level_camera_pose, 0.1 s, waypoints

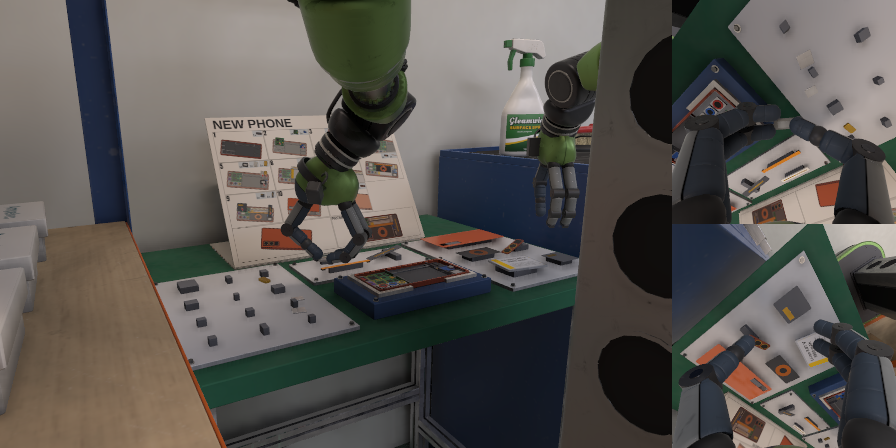R 375 184 844, 0 100 0, -5 0 -100, 65, tips 0 -42 146, 12 40 147, -12 40 147. L -18 214 677, -2 100 1, -96 -3 28, 11, tips 0 14 129, 12 -12 130, -12 -15 131. Base. Camera 271, 0 23 97, 100 2 0
R594546461500600500495500400065t500500500i500500500m500500500 L496554419498600501404497528011t500500500i500500500m500500500 B500500500

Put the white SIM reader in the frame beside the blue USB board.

L515554429498600504447495585006t500499499i500500501m500503499 B501500500
